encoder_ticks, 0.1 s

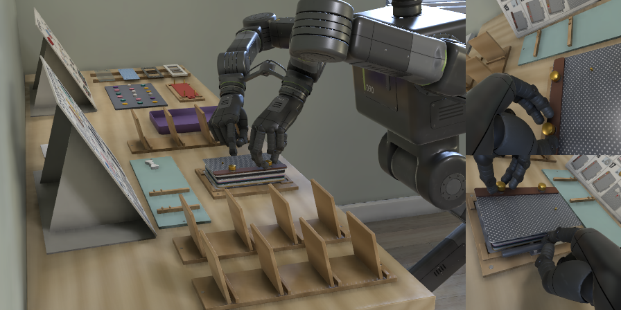R joints 90 67 -93 128 -93 42 -161, 380 -130 16, -21 24 -95, 69 72 2, 0, tips 32 78 94, 29 110 121, 5 40 64, -10 37 59, -22 38 55. L joints 118 11 -107 127 75 -98 145, 372 33 51, 0 0 -100, -87 -49 0, 21, tips 15 -29 124, 24 -65 125, 6 -65 125, -10 -40 66, -21 -40 59. Torso joints 191. Base. Camera 825 1295 531, -27 -90 -33, -96 29 0
3068,2805,994,3503,988,2526,212,0,32,78,94,29,110,121,5,40,64,-10,37,59,-22,38,55,3389,2168,827,3498,2906,933,3699,21,15,-29,124,24,-65,125,6,-65,125,-10,-40,66,-21,-40,59,191,0,0,2048

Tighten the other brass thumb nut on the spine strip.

3069,2802,992,3501,986,2535,217,0,32,78,94,26,104,123,5,40,64,-10,37,59,-22,38,55,3390,2166,827,3495,2910,932,3695,21,15,-29,124,24,-65,125,6,-65,125,-10,-40,66,-21,-39,59,191,0,0,2048
